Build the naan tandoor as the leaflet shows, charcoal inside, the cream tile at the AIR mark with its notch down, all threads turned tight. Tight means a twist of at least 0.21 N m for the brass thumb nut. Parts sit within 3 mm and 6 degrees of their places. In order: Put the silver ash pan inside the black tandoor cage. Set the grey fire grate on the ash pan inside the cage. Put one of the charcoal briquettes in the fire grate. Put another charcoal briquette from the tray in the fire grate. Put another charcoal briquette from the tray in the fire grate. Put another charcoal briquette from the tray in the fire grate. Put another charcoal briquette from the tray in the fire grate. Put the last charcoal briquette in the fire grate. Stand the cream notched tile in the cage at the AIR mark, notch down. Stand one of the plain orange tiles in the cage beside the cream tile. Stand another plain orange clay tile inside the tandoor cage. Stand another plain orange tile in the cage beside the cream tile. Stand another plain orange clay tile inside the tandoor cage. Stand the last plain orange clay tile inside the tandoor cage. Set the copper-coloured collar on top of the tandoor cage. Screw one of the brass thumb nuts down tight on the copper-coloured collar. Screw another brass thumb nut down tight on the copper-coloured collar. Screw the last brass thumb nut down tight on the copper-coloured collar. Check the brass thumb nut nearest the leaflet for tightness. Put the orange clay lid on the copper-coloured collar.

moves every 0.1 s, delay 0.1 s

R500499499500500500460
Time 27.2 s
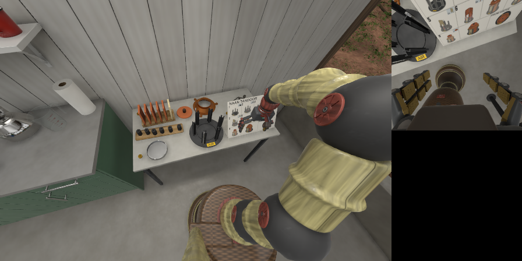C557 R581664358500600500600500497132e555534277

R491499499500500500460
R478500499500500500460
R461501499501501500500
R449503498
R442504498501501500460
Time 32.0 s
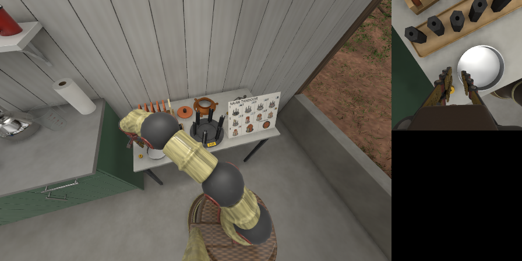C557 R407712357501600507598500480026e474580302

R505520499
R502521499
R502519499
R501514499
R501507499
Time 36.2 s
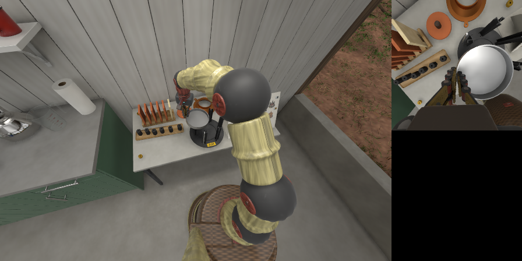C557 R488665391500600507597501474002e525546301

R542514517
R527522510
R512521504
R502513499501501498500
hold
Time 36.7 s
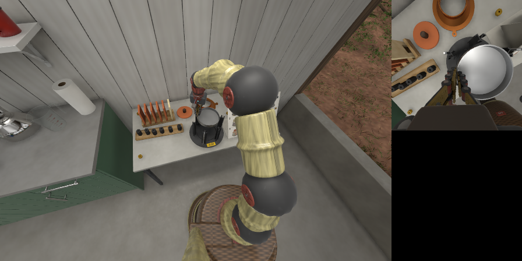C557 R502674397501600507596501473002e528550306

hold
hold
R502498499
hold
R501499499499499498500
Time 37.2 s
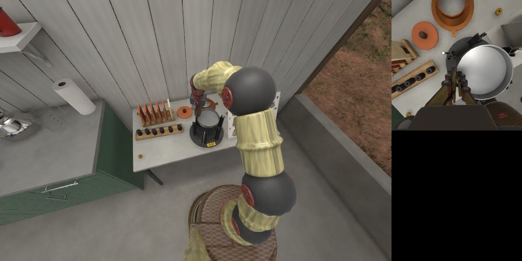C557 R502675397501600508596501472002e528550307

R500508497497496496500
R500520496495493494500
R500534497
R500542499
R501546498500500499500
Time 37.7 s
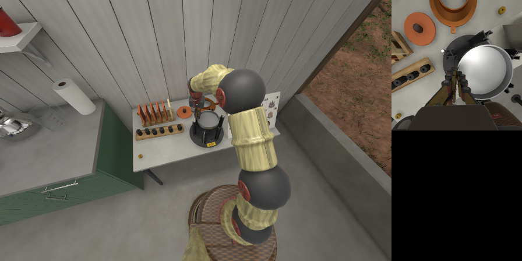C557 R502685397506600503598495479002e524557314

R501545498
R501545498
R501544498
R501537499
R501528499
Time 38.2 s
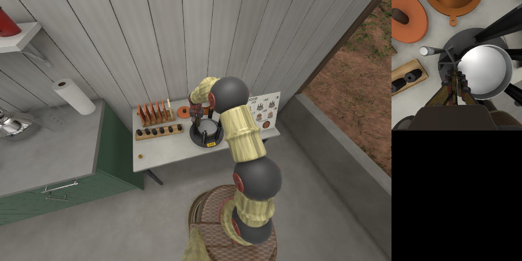C557 R502710396506600503598494479002e521568323

R501514499
hold
hold
hold
hold
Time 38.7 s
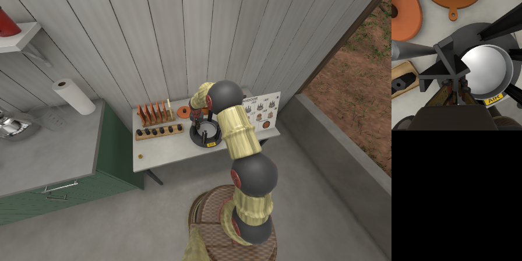C557 R502716397506600503598495479002e521571324

R500499499
R500500499
R500502498
R501502499
R501502499
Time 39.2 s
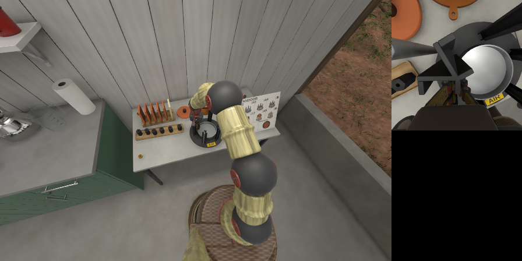C557 R502717396506600503598494479002e520572325

R501502499
R501501499
hold
hold
R501499499500500500514
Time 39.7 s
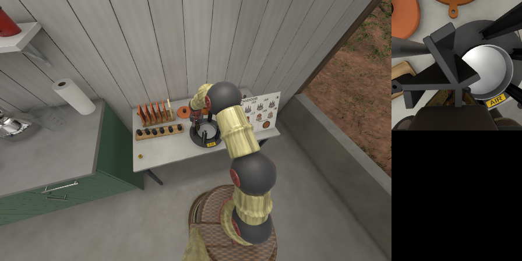C557 R502719396506600503598494479002e520573326

hold
hold
hold
hold
hold
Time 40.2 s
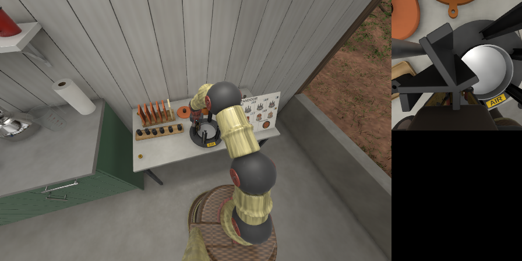C557 R502719397506600503598495479020e520573326

hold
hold
R501485499
R500470499
R500452500
R501445498
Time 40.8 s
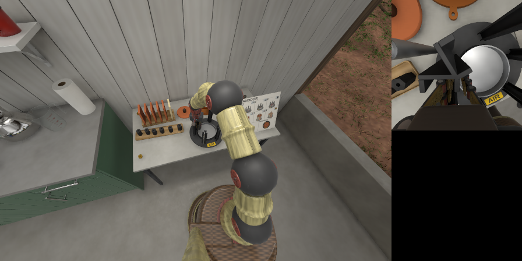C557 R502712396506600503598495479020e522567321

R501439499
R501438500
R501438500
R501439499
R501444499
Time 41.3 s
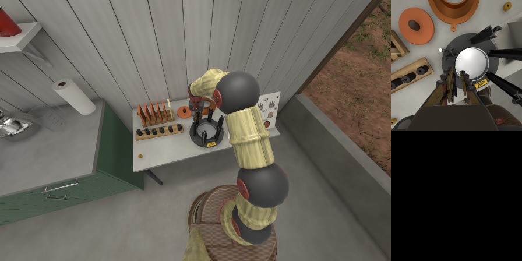C557 R502682397506600504598495479020e525553310

R501453499
R501472499
hold
hold
hold
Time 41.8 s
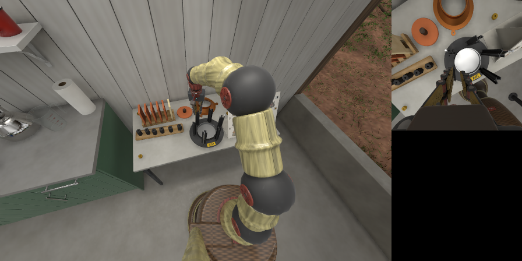C557 R501667397506600503598495479020e527549306

hold
hold
hold
R501498498
hold
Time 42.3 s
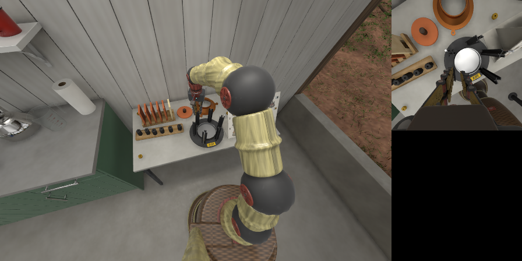C557 R501667396506600503598494479020e527549306

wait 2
B502500500
B507501500
B515502500
B523504500
B530505500
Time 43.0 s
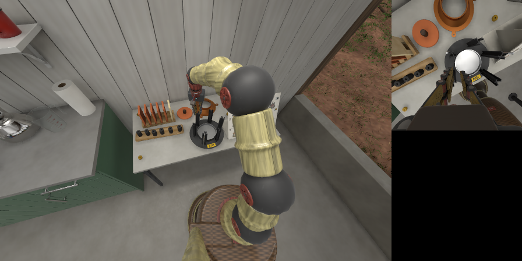C557 R501667397506600503598495479020e526549308

B534505500
B537505500
B538505500
B537506500
B534505500
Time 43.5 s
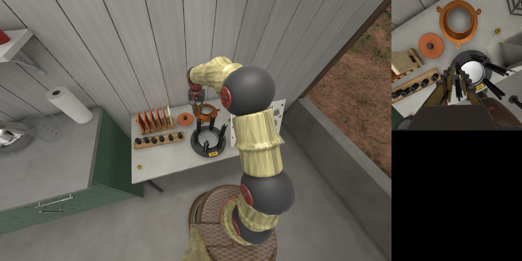C557 R501667396506600503598494479020e527549306

B529504500
B522503500
B514502500
hold
hold
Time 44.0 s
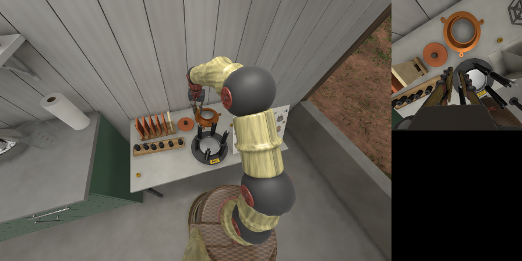C557 R502667395506600503598494479020e527548304

hold
hold
hold
R513500505500500500524
R527500510
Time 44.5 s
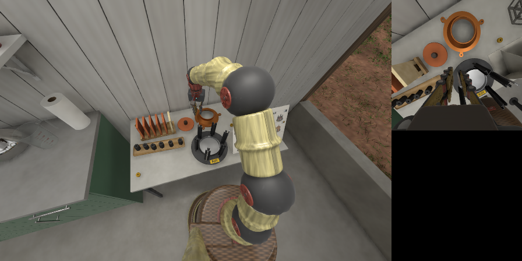C557 R503668397507600503598494479020e527549306

R543502516500500501500
R550504519
R555505521500500501500
R554504521
R554503521500500500500
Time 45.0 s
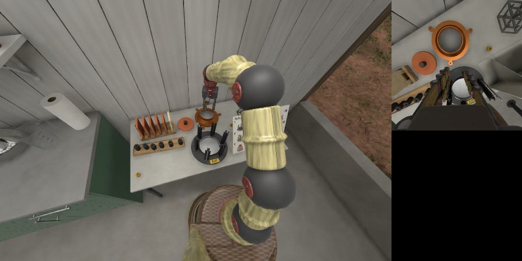C557 R526670407505600502598496479044e537552312

R554504521500500500500
R555504522500500501500
R556505522
R556505521500500500500
R555505520500500500500
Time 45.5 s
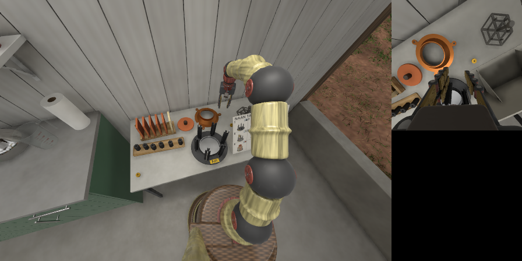C557 R553673418503600501598497479044e549559321

R554503521
R554504521500500501500
R554505521
R555505522
R555506522500500500500
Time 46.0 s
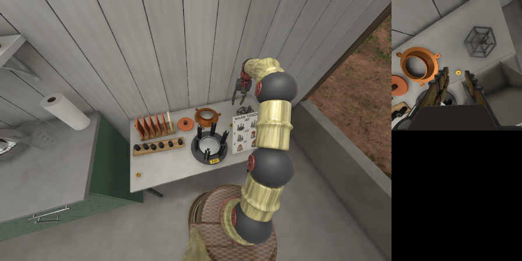C557 R580676429501600500598499479044e562570331

R554507521
R553512520500500500500
R550516520
R545523518501500500500
R537529514501500500500
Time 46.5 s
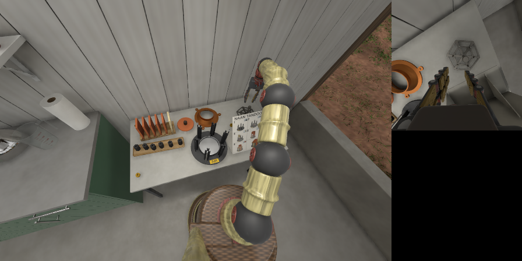C557 R606684440500600500598500479044e576591341

R523530508
R509526503
R500513500
hold
hold
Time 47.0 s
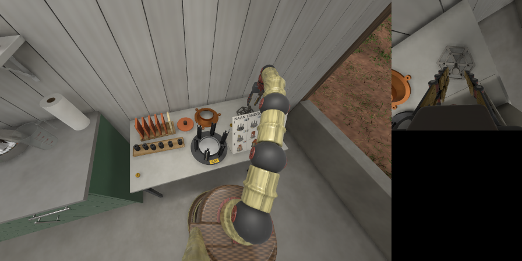C557 R612694442500600500598500479044e579601344

R499499498500500500500
hold
hold
R497507497500502500500
R495516496500503501500
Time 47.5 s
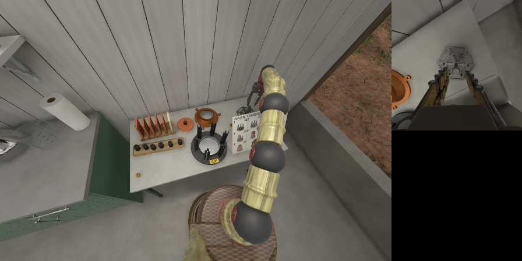C557 R612695442500600500598500479044e579602344

R496524496
R498521498
R499512498
hold
hold
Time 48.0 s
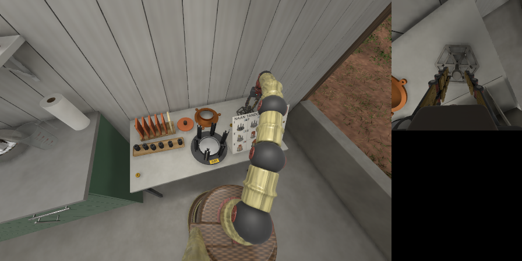C557 R611704442499600500597501477044e580605345

R499497498501500500469
hold
hold
hold
hold
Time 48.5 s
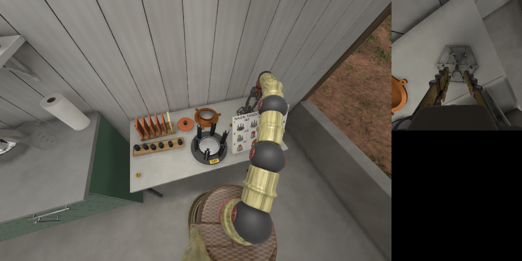C557 R611704442499600500597501477035e580605345

hold
hold
hold
hold
hold
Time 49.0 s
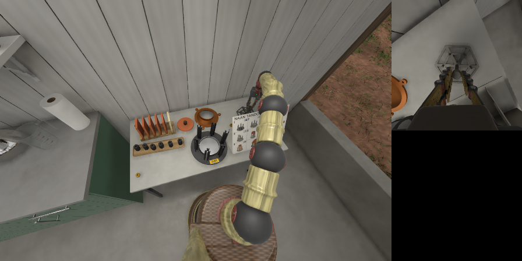C557 R611704442499600500597501477025e580605345

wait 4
R497498498
hold
R497498499
R498498499
hold
hold
